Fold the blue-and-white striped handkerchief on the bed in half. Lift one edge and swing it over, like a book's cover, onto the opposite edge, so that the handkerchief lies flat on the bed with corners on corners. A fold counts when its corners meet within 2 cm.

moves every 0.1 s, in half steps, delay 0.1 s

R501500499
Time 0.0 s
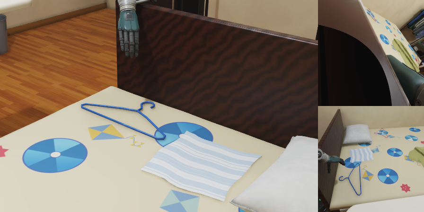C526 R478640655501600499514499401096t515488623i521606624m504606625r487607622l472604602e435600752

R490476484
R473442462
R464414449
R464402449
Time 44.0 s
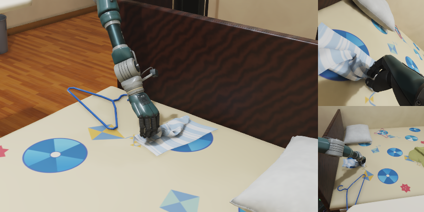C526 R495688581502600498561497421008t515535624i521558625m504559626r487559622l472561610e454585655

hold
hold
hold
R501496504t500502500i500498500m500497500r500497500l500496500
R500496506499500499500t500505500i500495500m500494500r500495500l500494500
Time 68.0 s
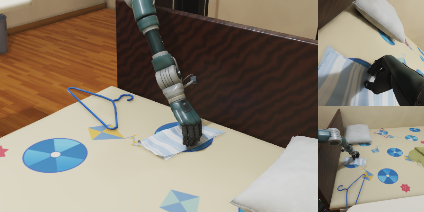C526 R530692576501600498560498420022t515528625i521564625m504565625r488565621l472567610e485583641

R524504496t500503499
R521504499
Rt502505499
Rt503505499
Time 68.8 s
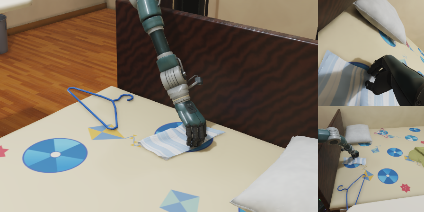C526 R534693575501600498560498420016t514532623i521563625m504564625r488561621l472562610e488584641

Rm500499500
Rt501502500m500499500r500499500l501499500
R501500504t500499500
Rt500497501i500500501r500498500l500498500
R499500504t500496502i500501501m500500501
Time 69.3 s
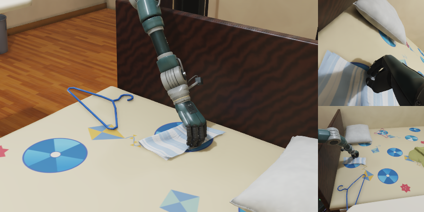C526 R534693575501600498560497420009t516538622i521561624m504562624r488559621l473561609e488584641

R494500506500502500500t500496502
R487500507500506500500r500499500l500499500
R484502507500506500500i500499500m500498500r500498500l500499500
R484498507500506500500l500499500
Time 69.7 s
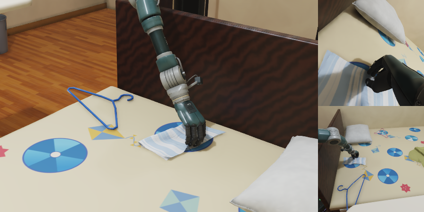C526 R533692576502600498559497419012t516535624i521562625m504563625r488558621l472560609e487583641

R490488504l500499500
R499476504501498501500
R511464514503484500500t499500500l500499500
R520460526503470500500t499496500i500503500m500504500r500509500l500507500
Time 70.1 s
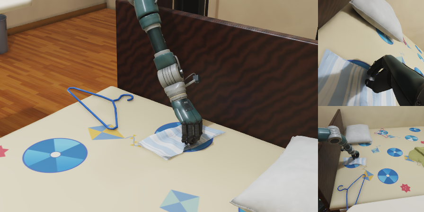C526 R531691576502600498557498418012t516533624i521561625m504561625r488556621l472558609e485580640

R525464531504464499500l500507500
R528470534506464500500t500497500l501507500e475496505
R531478537506464500500e484502504
R535486538506464500500e493510504
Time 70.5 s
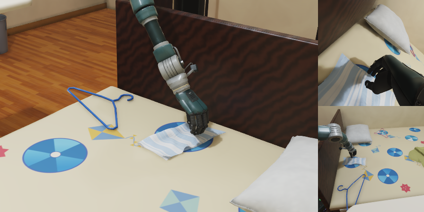C526 R536683583502600502577500436019t515530624i521564625m504565625r488565621l473566610e479575640

R539496540506464500500e501520504
R539506540507464501500
R539514537506464500500
R535516530504466501500
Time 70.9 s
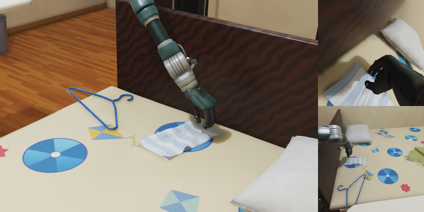C526 R543682591500600506590502456019t515530624i521564625m504565625r488565621l473567610e480578640

R521512521501480501500
hold
R500498503500500500500
R500498500
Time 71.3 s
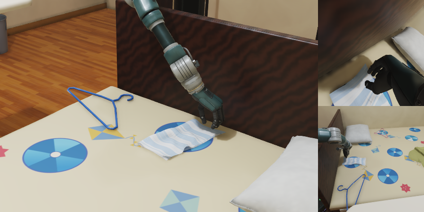C526 R548685595499600507596503471019t515530624i521564625m504565625r488565621l473567610e483582641

hold
R501504501
R503522503499500501500
R504540501
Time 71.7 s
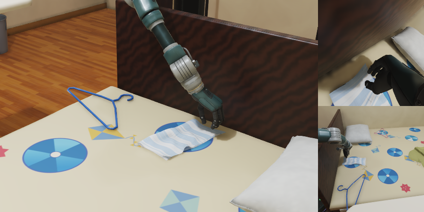C526 R548685595499600507596503471019t515530624i521564625m504565625r488565621l473567610e483582641

R503538503499500501500
R503522503
R508508506497500500500
R513502510
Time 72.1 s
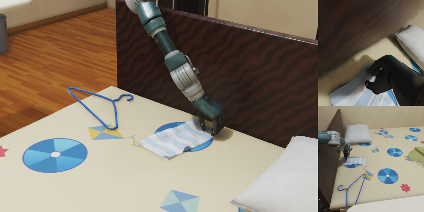C526 R549692595498600506596504471019t515530624i521564625m504564625r488565621l473567610e487589643

R517500511m500501501
R517500511
R511500509i500502501
Rm500502501
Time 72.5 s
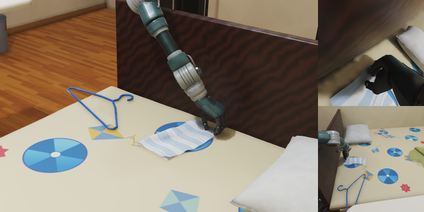C526 R551692597498600506596503471018t515529624i521563625m504563625r488565621l473567610e488588642

hold
Rm500503501
R503498503
R501488501i501503500
R496472499500502500500m500502501
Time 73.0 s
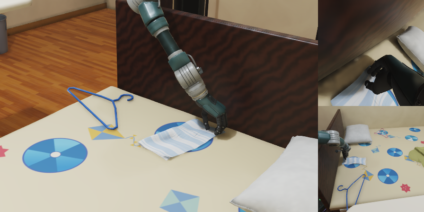C526 R552692597498600506596503471019t515529624i521564625m504564625r488565621l473567610e488588642

R476448487499512501500i500501500
R455434474499522501500i500499500m500499500
R437434467499526501500
R427448468500526503500
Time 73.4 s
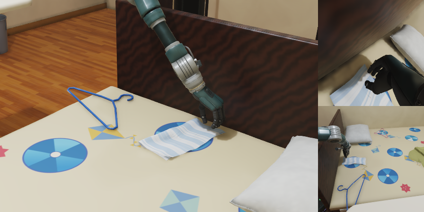C526 R547683594498600505593504463021t515529624i521566626m504566626r488565621l473567610e482578640

R420462467499526504500
R415476465499526504500
R410490465499526504500
R410504465500526503500
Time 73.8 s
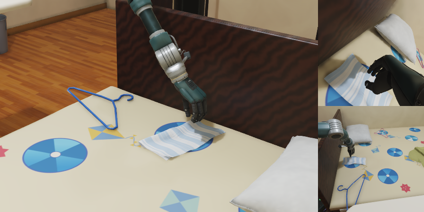C526 R530675587497600505584505446020t515529624i521565625m504565626r488565621l473567610e473567640

R414520467500526503500
R420538470499526504500
R429554471497526503500
R444562474497522503500
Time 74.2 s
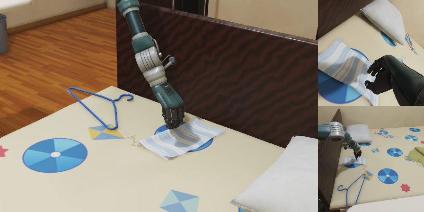C526 R511679579496600506572507431020t515529624i521565625m504565626r488565621l473567610e468571643

R463552483500512503500
R482534490
R492522497
R496516504
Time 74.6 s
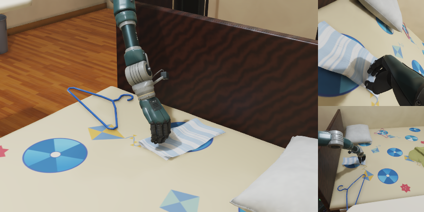C526 R502690574496600506564508424020t515529624i521565625m504565626r488565621l473567610e471584646

R496508510
R490500513
R486498517
R486494517
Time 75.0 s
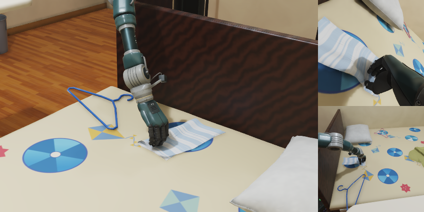C526 R501692576495600506565507424020t515529624i521565625m504565626r488565621l473567610e469585646

R493482510
R497466506
R489452511
R477446522499500499500
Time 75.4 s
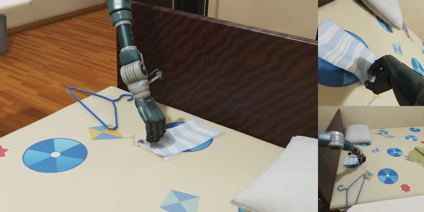C526 R499688578495600506565507424020t515529624i521565625m504565626r488565621l473567610e464577646

R462456538494500494500
R456472544489502491500
R470486529
R491494511497500497500
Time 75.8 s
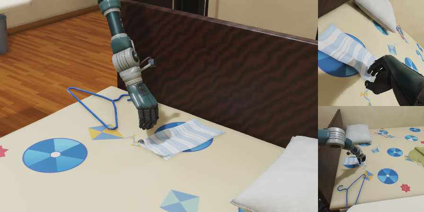C526 R491680585499600500564501423020t515529624i521565625m504565626r488565621l473567610e450571653

hold
hold
R479494527500500503500
R453490552497502506500
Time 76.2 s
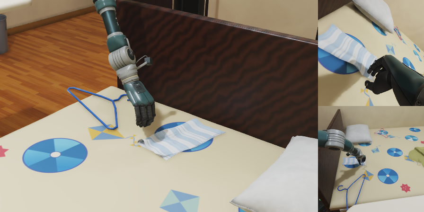C526 R490679585500600500564500423020t515529624i521565625m504565626r488565621l473567610e448571654

R439490563496504507500
R440494562499504507500
R440498559499504507500
R440504559499502507500
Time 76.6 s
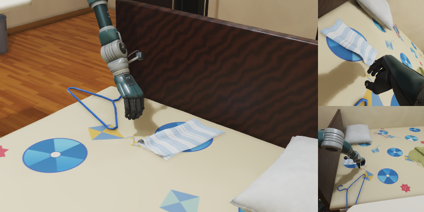C526 R477678598495600498562502422020t515529624i521565625m504565626r488565621l473567610e438565663

R439512558499502507500
R439520555499504507500
R440528553497504506500
R446530548497504506500
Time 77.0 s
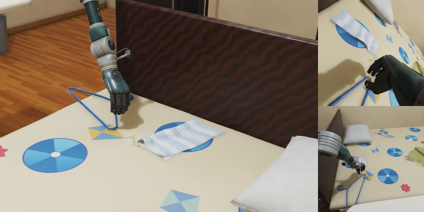C526 R464682609490599497560503420020t515529624i521565625m504565626r488565621l473567610e430567673

R463520531
hold
hold
hold
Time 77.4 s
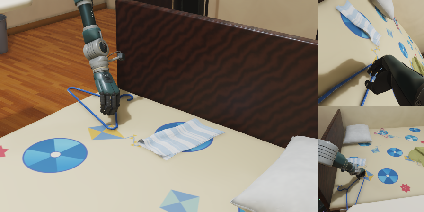C526 R458685614488599496559503419020t515529624i521565625m504565626r488565621l473567610e428569678

hold
hold
R504496501
hold
hold
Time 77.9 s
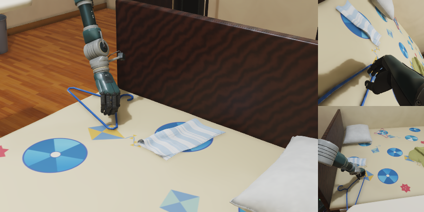C526 R458685614488599496559504419020t515529624i521565625m504565626r488565621l473567610e428569677

hold
R499512499
R496526499500500503500
R496530501
R501522496
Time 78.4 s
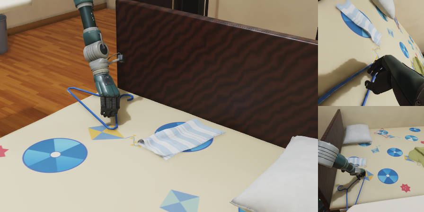C526 R457688614488599496559504419020t515529624i521565625m504565626r488565621l473567610e429572677

R516512476
R533502456
R550496451499496499500
R555498459500494500500
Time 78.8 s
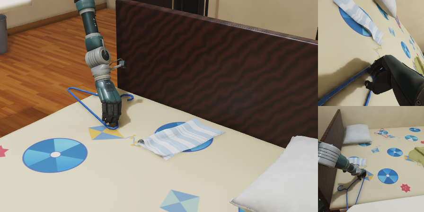C526 R460692609487599496559504419020t515529624i521565625m504565626r488565621l473567610e432576673

R562498472500492500500
R568496481499490501500
R569498488499490501500
R571498489500490500500
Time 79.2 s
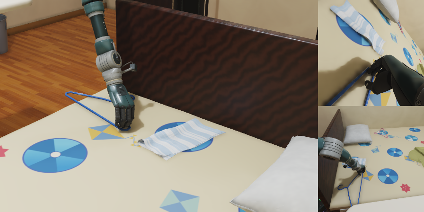C526 R475692602488599495564504423020t515529624i521564625m504565626r488565621l473567610e442575661

R569498488500490500500
R568498486500490500500i500501500e546498461
R568498484500492500500
R565498481500494500500
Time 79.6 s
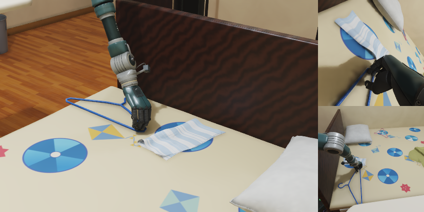C526 R489691599488599494569504428019t515529624i521563625m504565626r488565621l473567610e451574653

R551498483
R534498489
R518500496i500502501
hold
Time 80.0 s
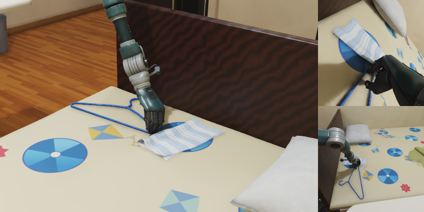C526 R498691596488599494571504430019t515529624i521563625m504564625r488565621l473567610e457573649

Ri500503501m500500499
hold
Rm500499500
R509498494i500503501m500500501
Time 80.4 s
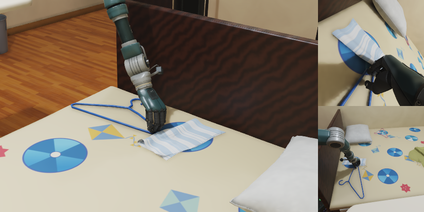C526 R498692596488599494571504429020t515529624i521564625m504564625r488565621l473567610e458573649

R514496489
R510482493i500501500
R501466501499502499500i500499500
R499458504494512497500i500498499
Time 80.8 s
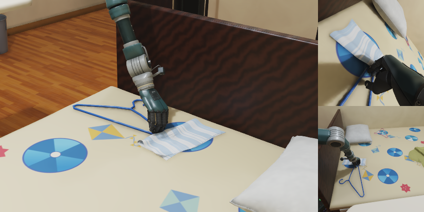C526 R500689594488599494571504429020t515529624i521566626m504564626r488565621l473567610e459570647

R500460506490522496500e486470503
R501462501490526496500e487476504
R496466496489528497500e483484508
R492472486489528497500e486494508
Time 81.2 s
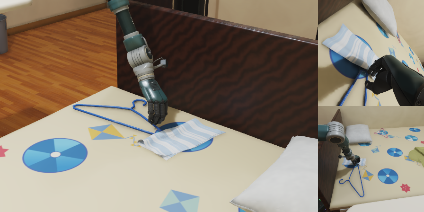C526 R500681594490599490559497419020t515529624i521564625m504564626r488565621l473567610e456564648

R487480482489528497500e483508511
R487486476489528497500e486518511
R485492473489528500500e489526511
R485494470489528500500e491530511
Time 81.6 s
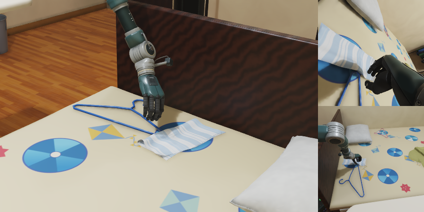C526 R497678590489598484541489409020t515529624i521564625m504564626r488565621l473567610e453567650

R485498473489528500500e494534511
R485500473487528501500e494536511
R485500473487526501500e500536508
R490500484492516500500
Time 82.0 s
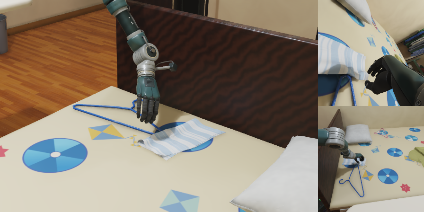C526 R494677584486597479524483404020t515529624i521564625m504564626r488565621l473567610e452572652

hold
hold
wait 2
R501500501
hold
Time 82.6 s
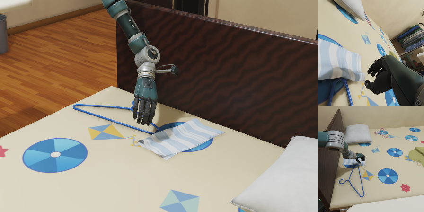C526 R492677582484596477517479404020t515529624i521564625m504564626r488565621l473567610e452575652

R501500501
hold
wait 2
R520498472504498499500e517510492
R539496442509496497500e535518482
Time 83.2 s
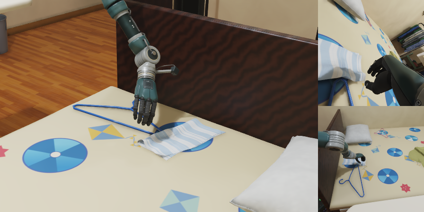C526 R492678582484596477517479404020t515529624i521564625m504564626r488565621l473567610e452575652

R549500430510494496500e554520472
R547510434510494496500
R539530445510494496500
R527548462510494496500e569546482
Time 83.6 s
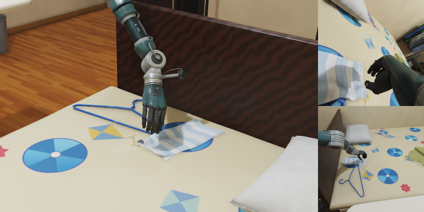C526 R501679569488598483520486403020t515529624i521564625m504564626r488565621l473567610e463578647

R511550483510496496500e552544493
R501540496509496497500e538530499
R499528501e524528502
R503526503e518530507
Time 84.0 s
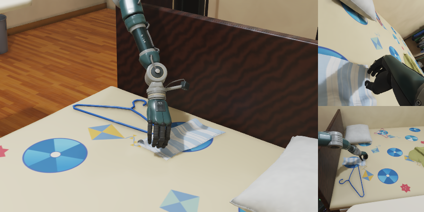C526 R505689563491599490524493403020t515529624i521564625m504564626r488565621l473567610e475585644

R507516499500500500500e520524503
R513506493e524514499
R517502492e525512497
R518502493e524512499
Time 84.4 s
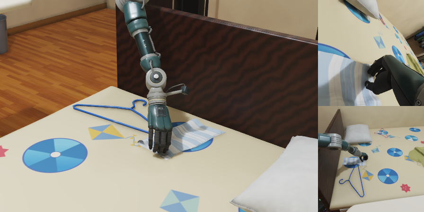C526 R506692563491599491524494403021t514528624i521564625m504564626r488565621l473567610e478589645

R513502496t502501500
hold
Rt503502500
hold
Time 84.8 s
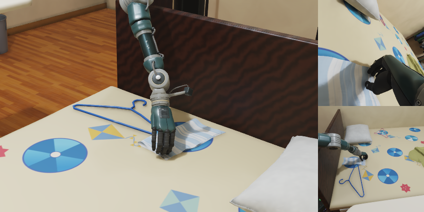C526 R508692561491599491524494403021t513528624i521564625m504564626r488565621l473567610e481590645

R501500504
R501488504t504502500
R500470506t504498500i500503500m500503499r500503500l500503500
R493438516497496500500t501491500i500509500m500509499r500508500l500509500
R486412528494492500500t498486500i500513500m500514500r500513500l500512500
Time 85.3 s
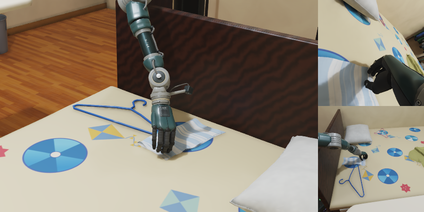C526 R508688562491599491525494403022t517529624i521566625m504566625r488567621l473569610e474585644

R477408548493490499500t498483500i500516500m500516500r500515500l500515500
R473420563493490499500m500511500r500512500l500509500e399444535
R464440578496488499500m500506500l500506499e403456547
R458460589496488499500i500502500l500503499e408472560
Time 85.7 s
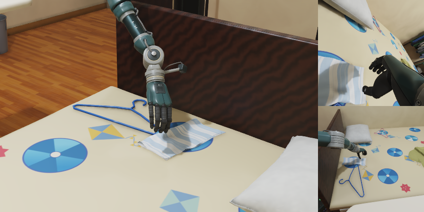C526 R503670572493599485531488406057t515511624i521583625m504583625r488584622l473584610e452574652

R454478596496490499500t500499500e412490573
R453492600496490499500l500501500e420498579
R451502599494488500500
R453508597494488500500
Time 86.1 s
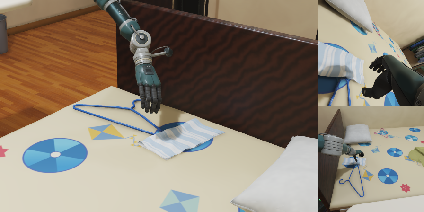C526 R495666589495598481538484409059t515509624i521584625m504584625r488585622l473587609e438573664

R454514599496490499500
R454516596496490499500
R458514586496488499500
R467512569496488499500
